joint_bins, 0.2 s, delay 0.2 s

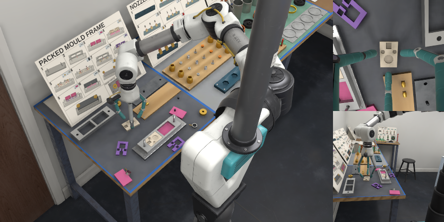R joints 81 36 -112 79 -93 62 -95, 539 -157 831, -1 0 -100, 77 -64 -1, 54, tips 0 -33 200, 29 17 200, -29 16 200. Torso joints 469. Base. Camera -283 517 2182, 43 -46 -78, -72 -69 1

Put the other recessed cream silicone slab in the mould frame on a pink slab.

127 127 128 126 128 127 127 78 128 128 128 128 128 128 128 128 128 128 128 128 128
